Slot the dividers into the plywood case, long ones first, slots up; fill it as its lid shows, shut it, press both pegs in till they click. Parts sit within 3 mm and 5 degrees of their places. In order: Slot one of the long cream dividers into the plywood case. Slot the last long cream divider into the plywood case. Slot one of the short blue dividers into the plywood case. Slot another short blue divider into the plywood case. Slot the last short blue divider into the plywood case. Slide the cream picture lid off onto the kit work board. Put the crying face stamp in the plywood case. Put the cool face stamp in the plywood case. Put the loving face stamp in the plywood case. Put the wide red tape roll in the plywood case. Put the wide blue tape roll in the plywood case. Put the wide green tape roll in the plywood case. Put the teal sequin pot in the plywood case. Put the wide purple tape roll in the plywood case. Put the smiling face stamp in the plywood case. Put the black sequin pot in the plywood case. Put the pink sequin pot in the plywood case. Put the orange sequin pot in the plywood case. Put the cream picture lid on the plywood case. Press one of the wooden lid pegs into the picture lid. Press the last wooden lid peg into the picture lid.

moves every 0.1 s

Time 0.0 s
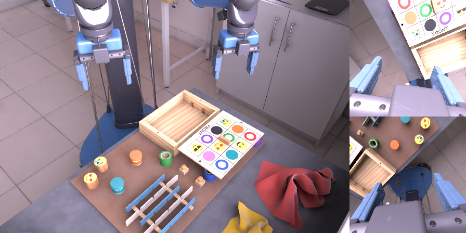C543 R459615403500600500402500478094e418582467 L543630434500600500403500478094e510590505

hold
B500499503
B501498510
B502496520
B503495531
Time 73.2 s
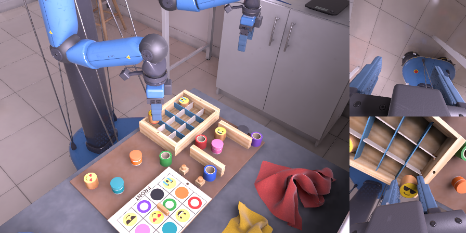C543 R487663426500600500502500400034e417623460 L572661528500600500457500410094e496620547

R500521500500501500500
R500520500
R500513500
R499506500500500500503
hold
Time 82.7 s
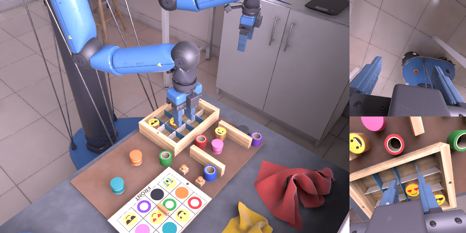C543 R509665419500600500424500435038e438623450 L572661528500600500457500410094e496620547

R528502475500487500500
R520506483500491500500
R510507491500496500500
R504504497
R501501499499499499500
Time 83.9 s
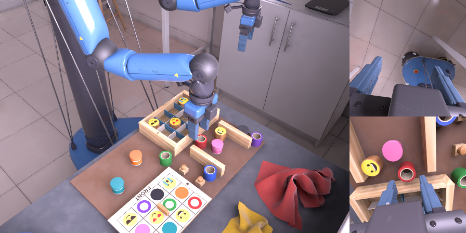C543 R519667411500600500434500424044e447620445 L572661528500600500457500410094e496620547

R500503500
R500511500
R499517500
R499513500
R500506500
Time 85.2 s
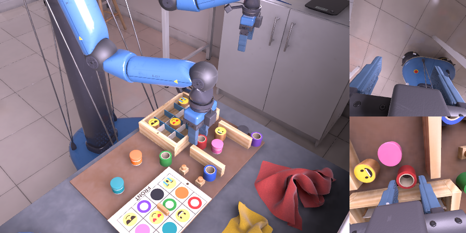C543 R519673411500600500434500424041e447621445 L572661528500600500457500410094e496620547

R500500500500500500497
hold
R500500500500500500497
hold
R500500501500500500497
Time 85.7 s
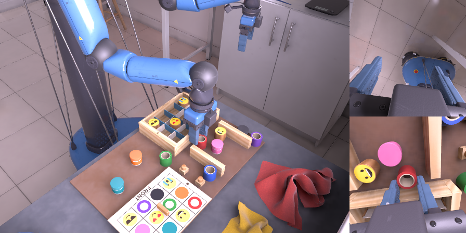C543 R519673411500600500434500424035e447620445 L572661528500600500457500410094e496620547

hold
hold
hold
hold
R499492500
R499483500
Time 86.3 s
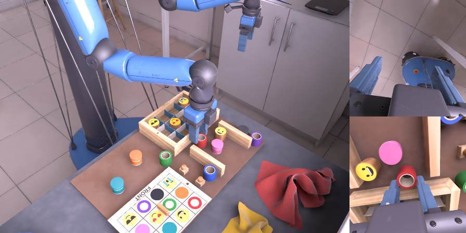C543 R519672411500600500434500424035e447621445 L572661528500600500457500410094e496620547

R500474500
R501470502500498500500
R503476514500488500500
R505485527500477500500
R506494535500470500500
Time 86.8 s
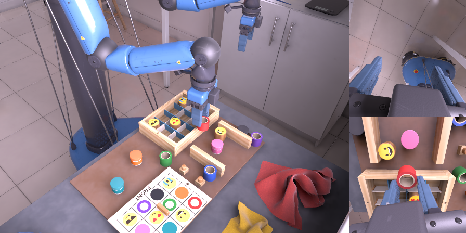C543 R520659419501600500454500411035e448620446 L572661528500600500457500410094e496620547

R507498538500466500500
R506500536500468501500
R505501530501473500500
R504503522501481500500
R502503514500488500500
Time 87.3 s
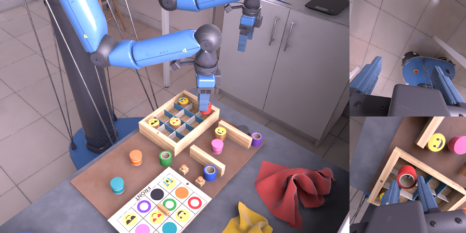C543 R523660435500600500502500400035e447621451 L572661528500600500457500410094e496620547

R501502506500494500500
hold
hold
hold
R500502500
R500505500
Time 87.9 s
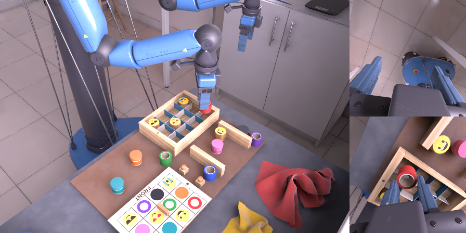C543 R523661436500600500505500400035e447621451 L572661528500600500457500410094e496620547

R499511500
R499518500
R500521500
R500520500
R500513500
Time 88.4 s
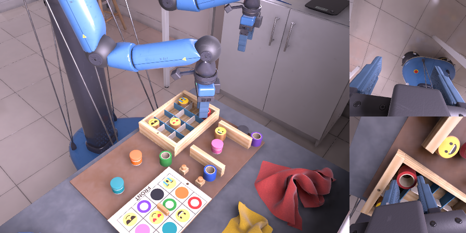C543 R523670436500600500505500400035e445621451 L572661528500600500457500410094e496620547

R500506500500500499503
R500502500
R499500500500500500500
hold
hold
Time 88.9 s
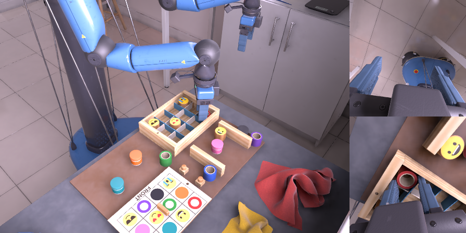C543 R523672436500600500505500400038e445621451 L572661528500600500457500410094e496620547

hold
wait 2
R500492500
R500485498
R500483491500498500500
R500485480500496500500
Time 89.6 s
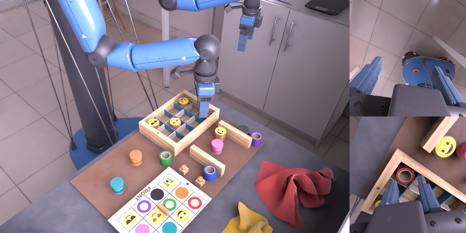C543 R523667434500600500506500400038e446621451 L572661528500600500457500410094e496620547

R499490464500493500500
R499496450500490500506
R500499443500489500500
R499500440500488500500
R499500439500488500500
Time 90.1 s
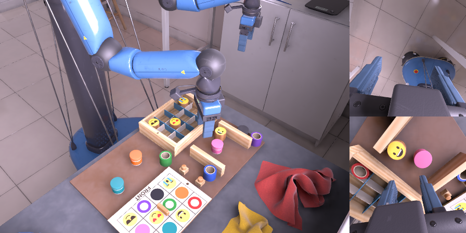C543 R523664408501600501524501403044e452619442 L572661528500600500457500410094e496620547

R499500440499488500500
R499501444499489500500
R499502452499490500500
R500505467499493500500
R500508481499496500500
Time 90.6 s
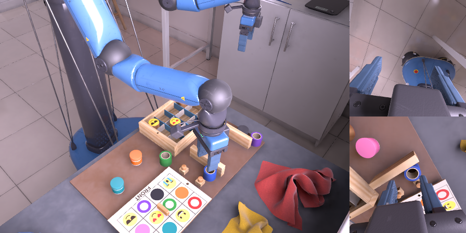C543 R523666380500600501542501409044e460613429 L572661528500600500457500410094e496620547

R500506493
hold
R500500500
R500500500
R500501500
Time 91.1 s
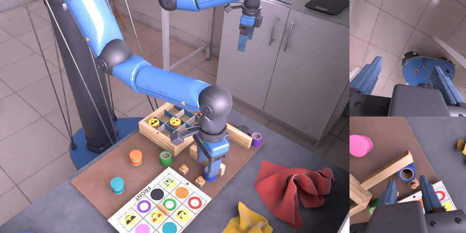C543 R523667379500600500544500410044e460612428 L572661528500600500457500410094e496620547

R500505500
R499510500
R499512500
R500511500
R500507500
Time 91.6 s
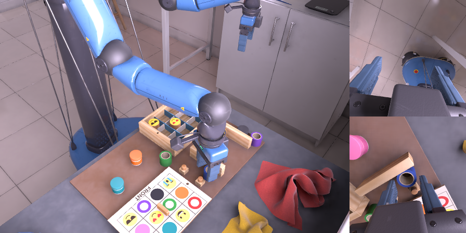C543 R523673378500600500544500410044e460612428 L572661528500600500457500410094e496620547

R500504500
hold
hold
R500500500500500500497
hold
hold
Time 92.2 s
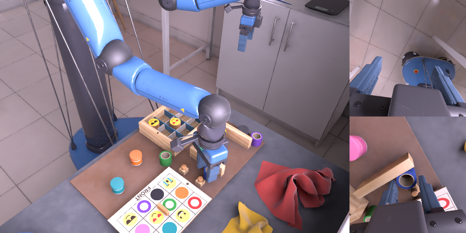C543 R523674378500600500544500410041e460612428 L572661528500600500457500410094e496620547

R500499501500500500497
hold
R500500500500500500497
hold
R500500500500500500497
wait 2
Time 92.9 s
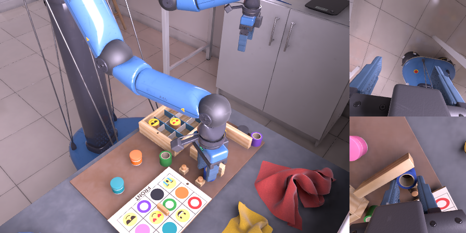C543 R523673378500600500544500410035e460612428 L572661528500600500457500410094e496620547

hold
hold
R500491500
R500482500
R500474500
R499471500500501500500
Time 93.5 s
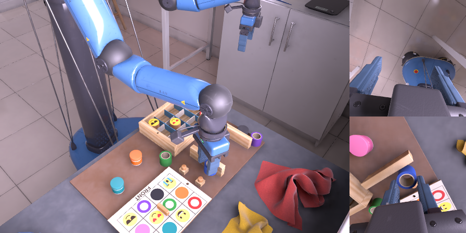C543 R523665379500600500543500410035e460612428 L572661528500600500457500410094e496620547

R498477503500505500500
R495486507500512500500
R492494513500522501500
R489497519500531500500
R486499523500537500500
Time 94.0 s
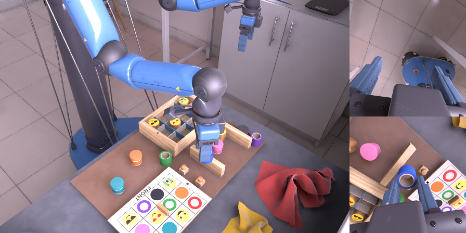C543 R519659385500600500506500400035e457615432 L572661528500600500457500410094e496620547

R484500524500540500500
R484500525501541500500
R485500525501541500500
R485501524500541501500
R485501524500541501500
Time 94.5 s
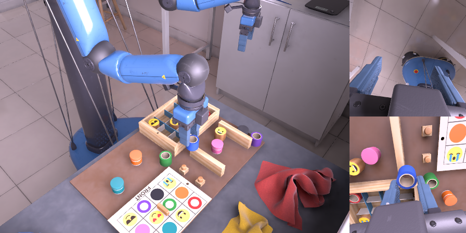C543 R510660399500600499434499425035e447620441 L572661528500600500457500410094e496620547

R484500525500542500500
R484500524500541500500
R486500522501538500500
R488501520501534500500
R491503515500524500500
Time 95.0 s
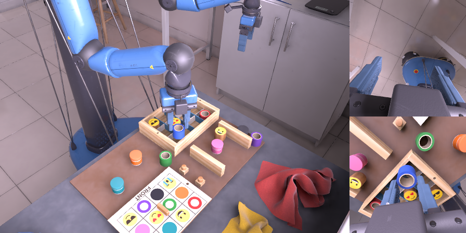C543 R503660411500600500401500485035e437623449 L572661528500600500457500410094e496620547

R494504509500515500500
R497502504500507500500
R500500501
hold
hold
R500502500
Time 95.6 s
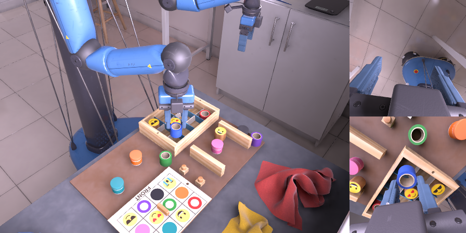C543 R502661412500600500400500495035e435623450 L572661528500600500457500410094e496620547

R501505501
R500512501
R500518500
R500521500
R500520500
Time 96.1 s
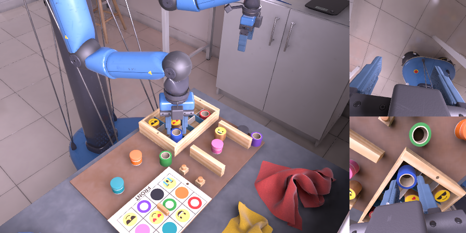C543 R502668412500600500400500495035e433623451 L572661528500600500457500410094e496620547

R499513500
R500506500500500499503
hold
hold
hold
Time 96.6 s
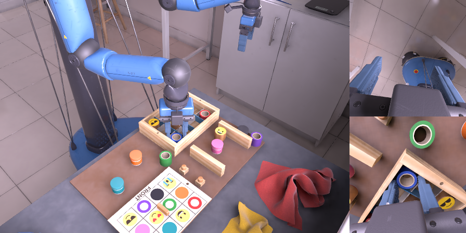C543 R502672412500600500400500495038e433623452 L572661528500600500457500410094e496620547

hold
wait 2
R499491500
R499483498
R495482488500502500500
R490486477501503501500
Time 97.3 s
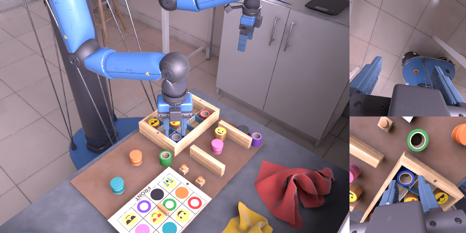C543 R500666409501600500400501496038e433623451 L572661528500600500457500410094e496620547

R486493465501503501500
R483499458500504500506
R486505466
R492509480
R497506492499501501500
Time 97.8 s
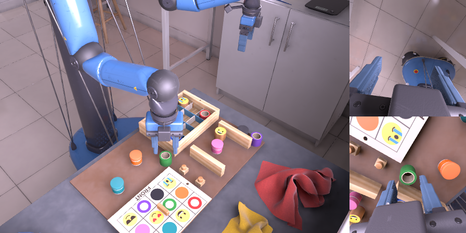C543 R494667393500600501400500501044e436622446 L572661528500600500457500410094e496620547

R499502498
hold
hold
hold
hold
R500505501
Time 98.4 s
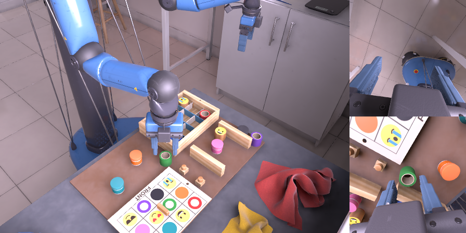C543 R494667392500600500400500501044e436622446 L572661528500600500457500410094e496620547

R500510501
R500512501
R500511500
R500508500
R500504500
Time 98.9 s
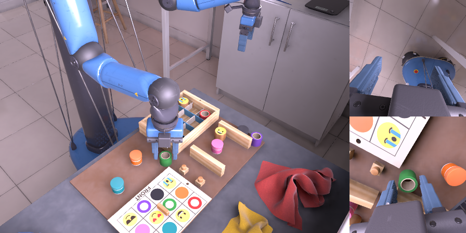C543 R494673393500600500400500501044e436623446 L572661528500600500457500410094e496620547

hold
hold
R500500500500500499497
hold
hold
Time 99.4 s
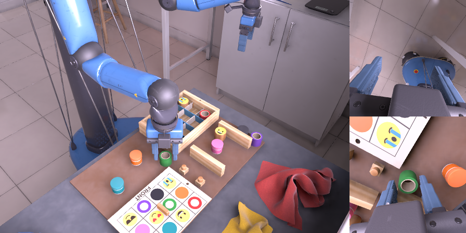C543 R494674393500600500400500501044e435623447 L572661528500600500457500410094e496620547

hold
hold
R499499500500500500497
hold
R500500500500500500497
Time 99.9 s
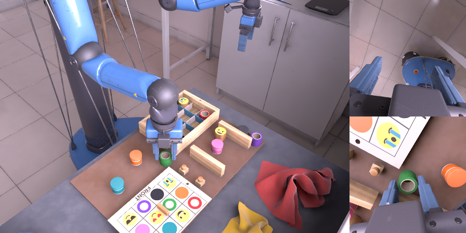C543 R494673393500600500400500501038e435623447 L572661528500600500457500410094e496620547

hold
R500500500500500500497
hold
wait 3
R500491500
R500481500
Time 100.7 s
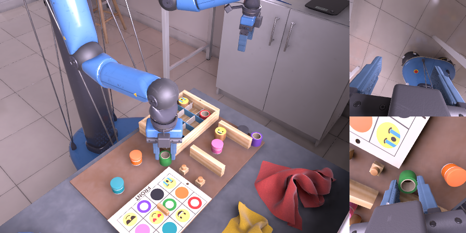C543 R494672393500600500400500501035e435623447 L572661528500600500457500410094e496620547

R500473500
R501470504
R509477525
R518487549500499501500
R522494561
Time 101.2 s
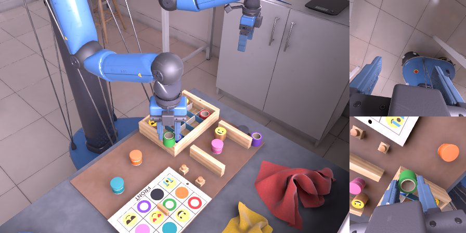C543 R498660403500600500400500501035e435623449 L572661528500600500457500410094e496620547

R522498563
R521501559
R518502552
R513503538
R508504524
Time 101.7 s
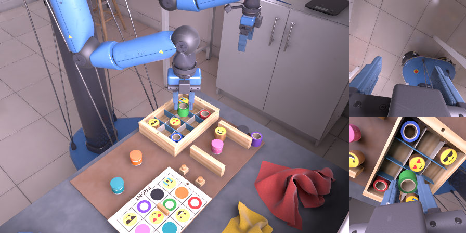C543 R508660432500600499400500501035e434623453 L572661528500600500457500410094e496620547

R504503512
hold
hold
hold
R500502500
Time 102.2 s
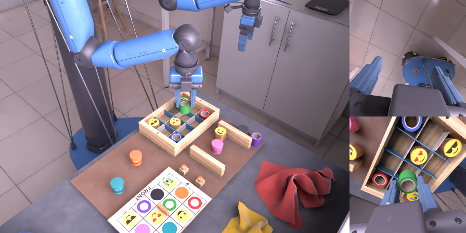C543 R509661435500600500400500501035e434623453 L572661528500600500457500410094e496620547

R501505501
R501512501500499500500
R500518500
R499521500
R500520500
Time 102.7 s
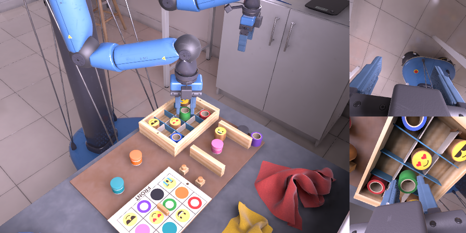C543 R509669435500600500400500500035e433623454 L572661528500600500457500410094e496620547

R500514500
R499507500500500499503
hold
R500500500500500500500
hold
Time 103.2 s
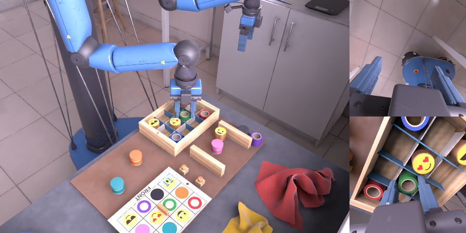C543 R509672435500600500400500500038e432623454 L572661528500600500457500410094e496620547

hold
hold
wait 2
R499491500
R498483499
R493482490500499500500
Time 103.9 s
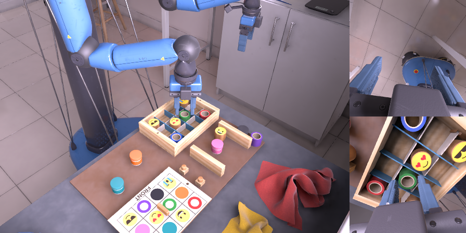C543 R509668435500600500400500500038e432623454 L572661528500600500457500410094e496620547

R485486479500497500500
R474492466500496500500
R466496454500494500506
R461499448500493501500
R460500447500493501500
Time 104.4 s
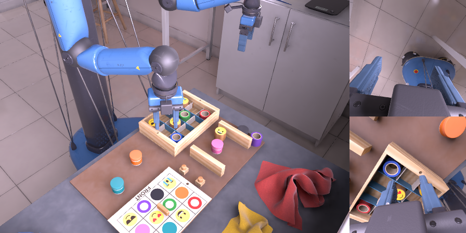C543 R492664412500600501401500489044e427623454 L572661528500600500457500410094e496620547

R460500446499493500500
R460500446499493500500
R459500446499493501500
R460500446499493501500
R462502449499494501500
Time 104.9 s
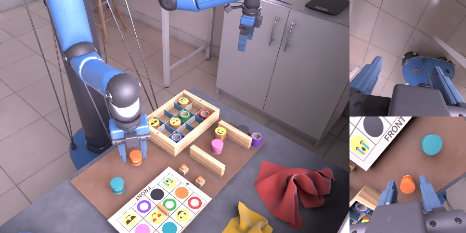C543 R473664386501600501403501477044e429623450 L572661528500600500457500410094e496620547

R467503454499494501500
R477506468499496501500
R486508482499498501500
R494506492
hold
